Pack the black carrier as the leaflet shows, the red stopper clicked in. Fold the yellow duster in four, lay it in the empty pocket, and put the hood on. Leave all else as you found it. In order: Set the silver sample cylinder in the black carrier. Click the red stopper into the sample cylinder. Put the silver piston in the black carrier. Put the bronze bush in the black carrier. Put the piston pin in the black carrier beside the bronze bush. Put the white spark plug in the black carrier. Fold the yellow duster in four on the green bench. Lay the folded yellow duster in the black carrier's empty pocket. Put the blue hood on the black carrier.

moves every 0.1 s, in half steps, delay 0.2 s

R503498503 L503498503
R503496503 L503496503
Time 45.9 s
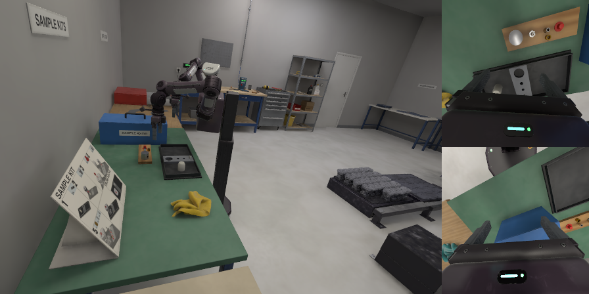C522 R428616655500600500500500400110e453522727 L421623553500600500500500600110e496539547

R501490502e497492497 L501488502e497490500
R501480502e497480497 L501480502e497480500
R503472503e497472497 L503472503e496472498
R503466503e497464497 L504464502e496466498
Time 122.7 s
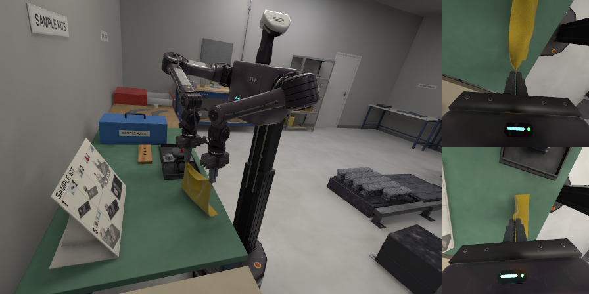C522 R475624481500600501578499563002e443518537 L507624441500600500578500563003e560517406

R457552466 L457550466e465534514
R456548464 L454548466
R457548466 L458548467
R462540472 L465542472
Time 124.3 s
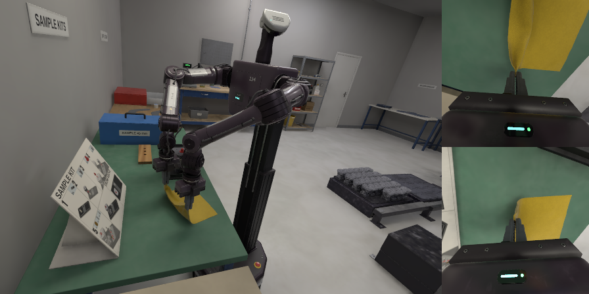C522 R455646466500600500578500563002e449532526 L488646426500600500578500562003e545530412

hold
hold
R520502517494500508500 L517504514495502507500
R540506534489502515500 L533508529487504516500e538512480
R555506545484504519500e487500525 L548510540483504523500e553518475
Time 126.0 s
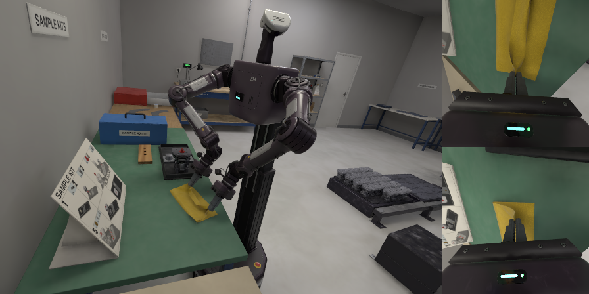C522 R483660487453582467567558547002e453555530 L511660444453582467566558547003e568549407

R505504506 L505502503497500505500e501512504
R501498502498500501500
hold
hold
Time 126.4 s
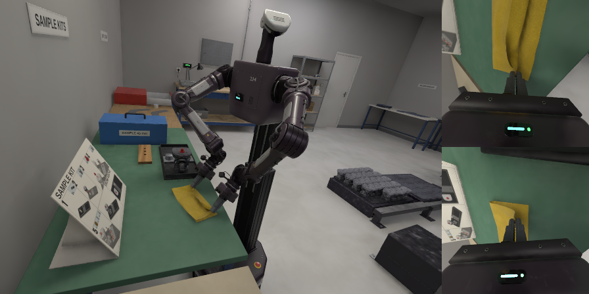C522 R485662488447577463562564545002e458561529 L513662445448577463563564544003e565555411

L500498503
R501498502500500500513 L500498503500500500513
hold
hold
hold
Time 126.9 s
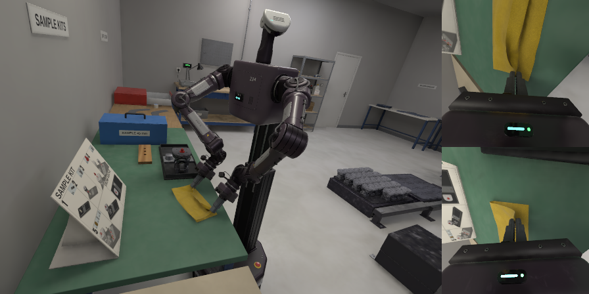C522 R485662488447576463562564545002e458562529 L513662445447577463563564544003e565555411

hold
hold
R504496505 L504496505
R515484511 L513484512e517502496
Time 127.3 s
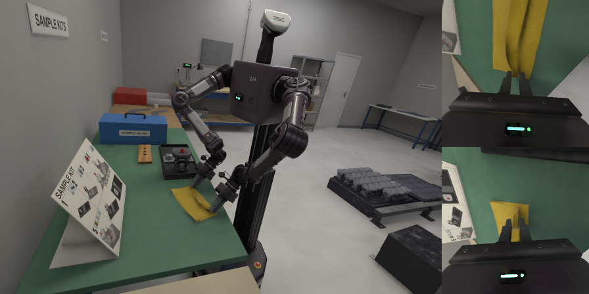C522 R485662488447577463562564545015e458562529 L513662445448577463563564544016e565555411

R525468520500500497500 L525468520502500499500e539504493
R532458525505500490500 L531458523505500493500e565498486
R530454522510500484500 L528458523508500488500e590494485
R516464513513500481500e489516560 L517468517511500485500e605496493
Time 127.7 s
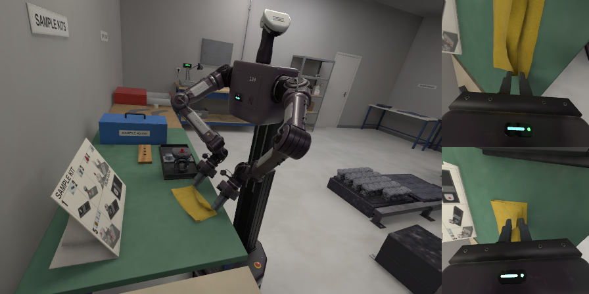C522 R488659490448577463563564545015e457564534 L516659447448577464563563545016e569555410

R507478502514500483500e490504538 L508478509513502484500e601502500
R504484499514498483500e489494518 L505484503513502481500e587508509
R504482499513498481500e488486508 L507484499513500481500e567516516
R503482500513498481500 L507482499513500481500
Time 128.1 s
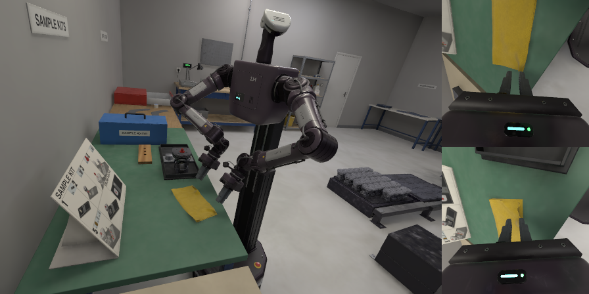C522 R492651493459586471570550550015e454568546 L520652451457585470570553549016e589555408

R504482499513492484540 L512480492513500481500
R501480483512466487540 L522474465510500484500
R501480467511442488540 L534470436509500487500
R500480457512432490540 L542470411508500488500
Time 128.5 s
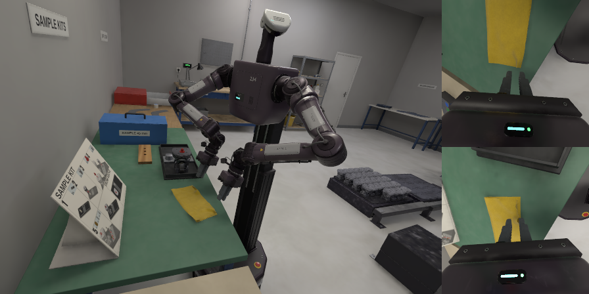C522 R493647492472594479574535557015e451565548 L521648450469593479576537553016e599558411

R498482454513430491540 L547472396506500489500
R496482453513430494534 L550472390506500489500
R496484456515430495500 L550470390506500489500
R495484457514430498500 L550470390508500491500
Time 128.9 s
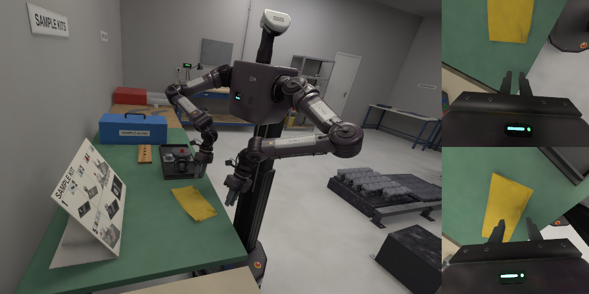C522 R493644483490597480540523589052e446555547 L530642431478596485579527556016e610546410

R493482458516432500500 L550470390508500491500
R492482460514432501500e516466436 L549470392506500489500
R492484460514432504500e522462431 L550470393506500489500
R490486464512438505500 L550470393506500489500
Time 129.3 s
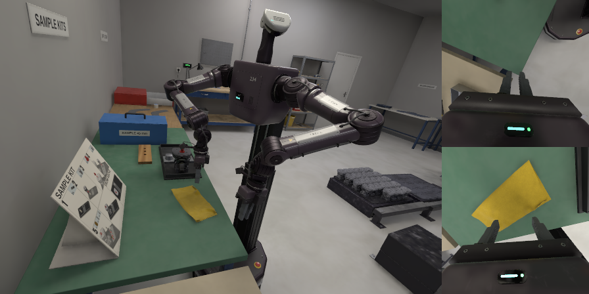C522 R491640473501599489489511599072e447548536 L541635406486599491581517557016e619535411

R492486470510448505500 L550470393506500489500
R497492487505470503500 L547470396506500489500
R499496498 L544472407506500489500
L533476432503500492500
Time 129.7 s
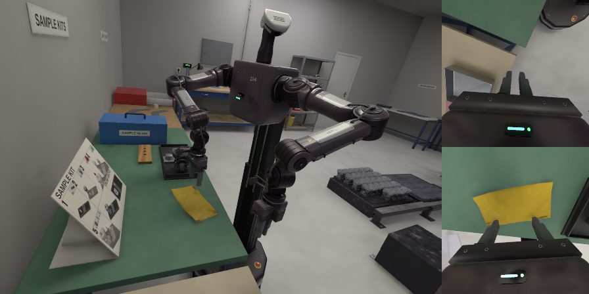C522 R489637464500600500445501584072e452541523 L553629381494600496582507557016e620532411

L522482455502500496500
L513492478500500497500
hold
hold
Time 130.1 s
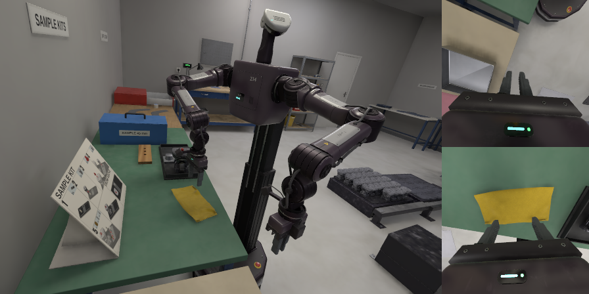C522 R489637464500600500442500582072e453541522 L560624364499600501582500557016e615534409

hold
L500498503
hold
R500500506
hold
R501498504
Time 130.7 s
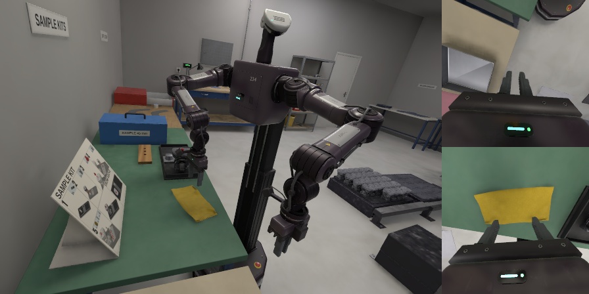C522 R489637464500600500442500582072e453541522 L561624363500600501582500558016e615534409

hold
hold
R500502503
R500524503
R503552503
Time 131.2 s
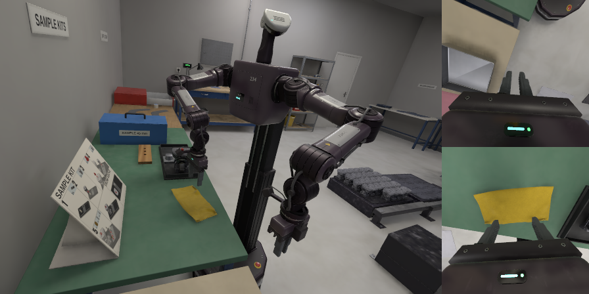C522 R489637464500600500442500582072e452541522 L561624363500600500582500557016e615534409

R503580503
R504596502
R503586503
R503566503
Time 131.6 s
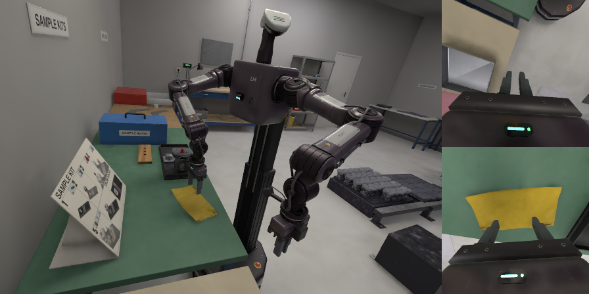C522 R490651464500600501442500582072e455547521 L561624363500600500582500558016e615534409

R501550504
R501540504
R500522503
hold
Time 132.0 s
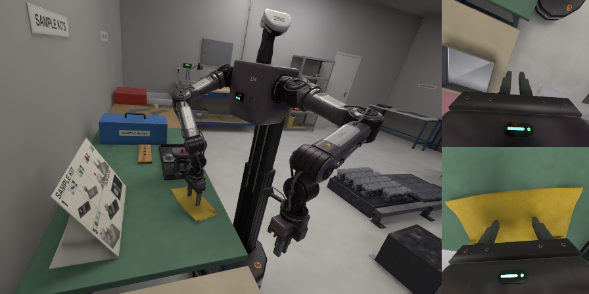C522 R490665464500600500442500582072e460555520 L561624363500600500582500558016e615534409

hold
R500504503500500500490
R500504503500500500490
R500504503500500500490
R500504506500500500490
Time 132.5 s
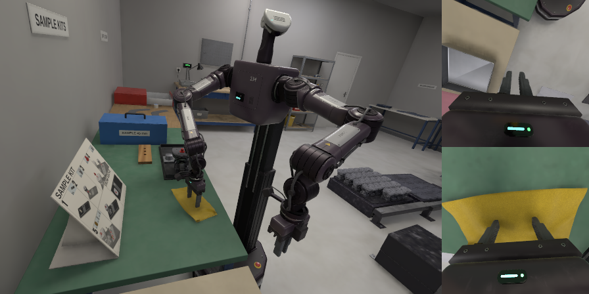C522 R490666464500600500442500582072e461556520 L561624363500600500582500558016e614534409

R500504506500500500490
R500504506500500500490
R500504506500500500490
R500504506500500500490
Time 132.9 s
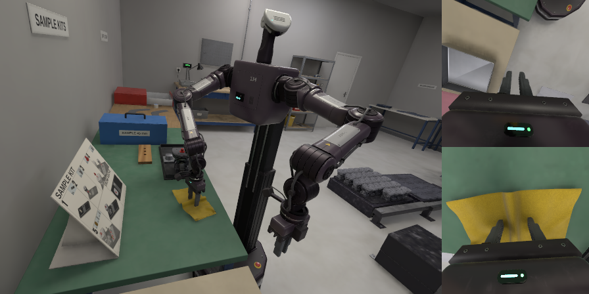C522 R490666464500600500442500582052e461556520 L561624363500600500582500558016e614534409

R500504506500500500490
R500504503500500500490
R500504503500500500490
R500504506500500500490
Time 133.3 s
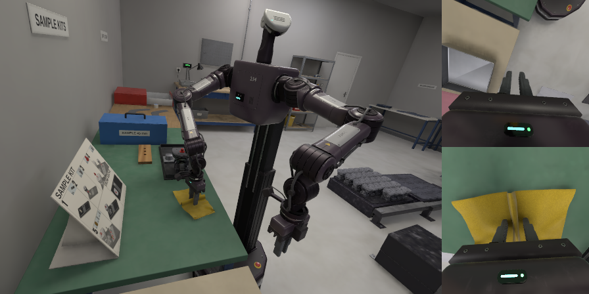C522 R490666464500600500442500582033e461556520 L561624363500600500582500558016e614534409

R500504506500500500490
R500504506500500500491
R501504504500500500493
hold
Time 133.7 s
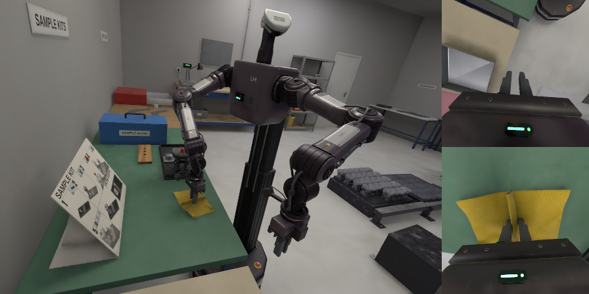C522 R490666464500600500442500582014e461556520 L561624363500600500582500558016e614534409

hold
hold
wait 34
R501480504
R501454504
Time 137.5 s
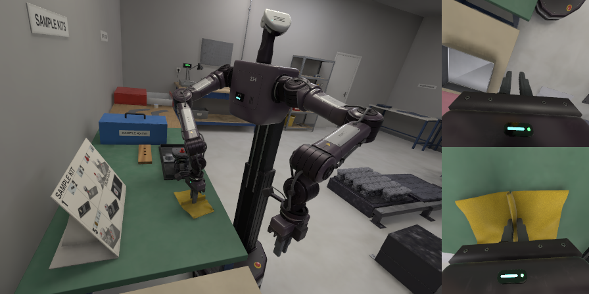C522 R490666464500600500442500582008e461556520 L561624363500600500582500558016e614534409

R500432503
R500418503500498500495e477454501
R497416503500484500500
R491422502500466500500
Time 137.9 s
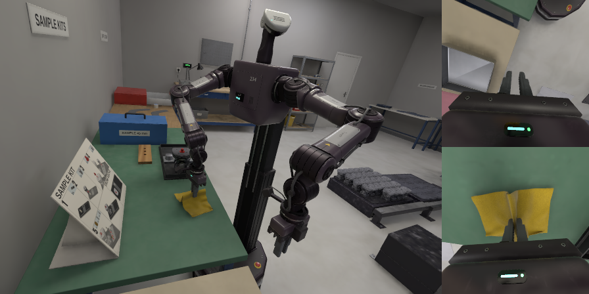C522 R490655464500600500442500581006e458552521 L561624363500600500582500558016e615534409

R466440500502450499500
R439456497502442499500
R419466496500438500500
R410468496500436500500
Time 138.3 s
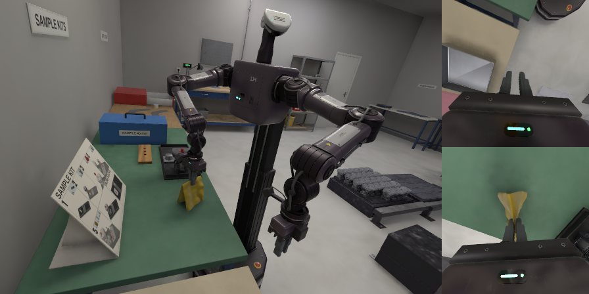C522 R485640463500600500421500561004e453541522 L561624363500600500582500558016e615534409

R407468496500434500500
R408468495500434500500
R410468493498434501500
R413468494498436501500
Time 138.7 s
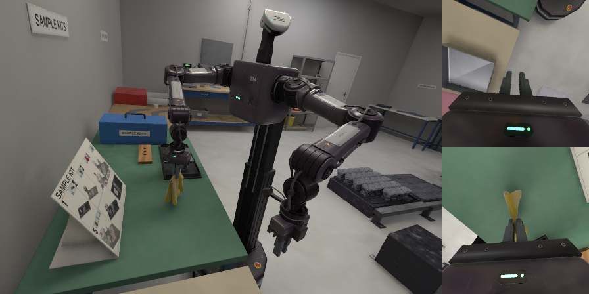C522 R465633462500600500401500516004e448530525 L561624363500600500582500558016e615534409

R428474496500448500500
R449482499500462500500
R474490501498478501500
hold
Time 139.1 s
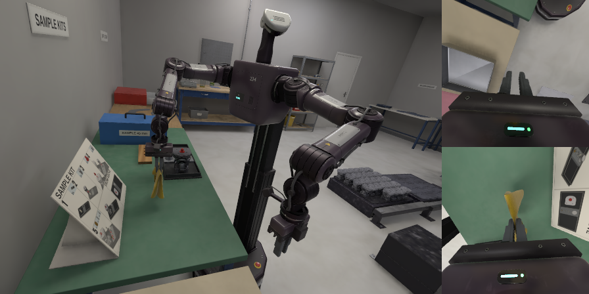C522 R447627460501600500404501474004e448523526 L561624363500600500582500558016e615534409

R501498504
hold
hold
hold
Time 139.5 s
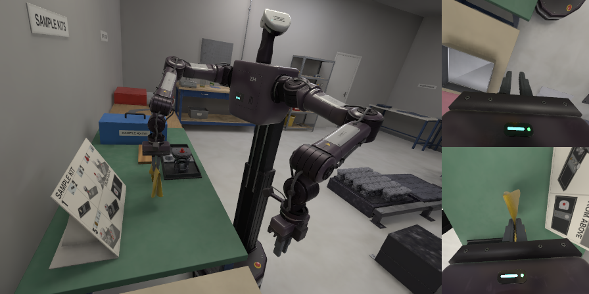C522 R445627460500600499405500468004e448521526 L561624363500600500582500558016e615534409

B499497500
R501500504 B496491500
B493484500
R499498511500500500500 B490477500
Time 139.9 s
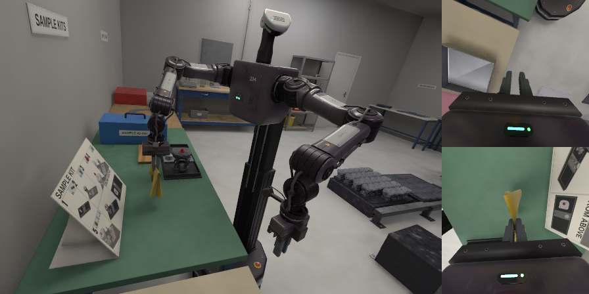C522 R445627460500600500405500468004e447521527 L560625363500600501582500558016e615534409

B487469501
B484462501
B482456501
B480451501
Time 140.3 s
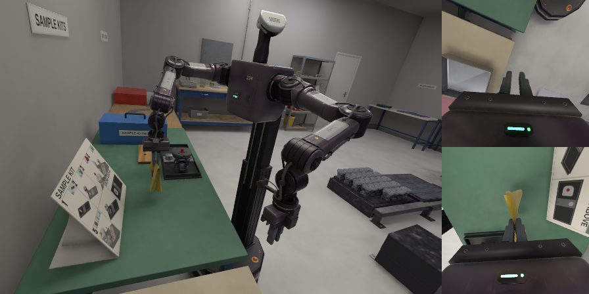C522 R442627472500600500405500468004e444521537 L557624376500600501582500558016e612534420

B478447501
B476443501
B475440501
R501498504 B474438501
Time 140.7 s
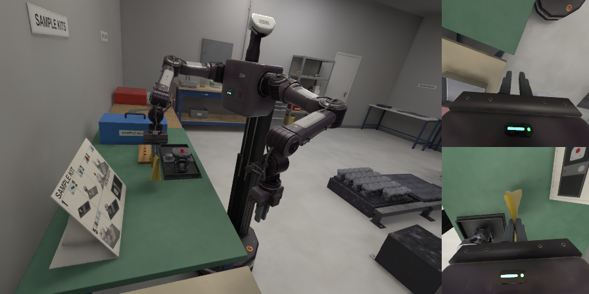C522 R435627495500600500405500467004e438521559 L551624399500600501582500558016e606534442

B473437501
B473436501
B474436501
B474438501
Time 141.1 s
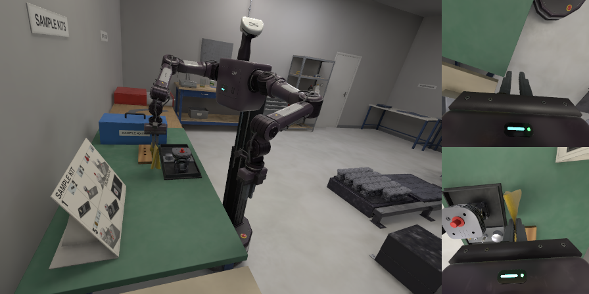C522 R426627524500600500406500467004e430521587 L543624428500600500581500558016e598534471

B475441501
B477444501
B478448501
B480453501
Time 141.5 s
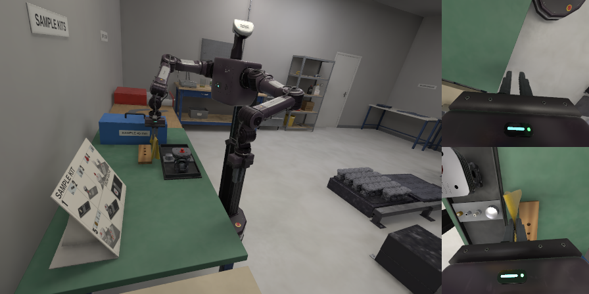C522 R418627552500600500406500467004e421521615 L534624456500600500581500558016e589534499

B482458500
B485464500
B488471501
B491478501
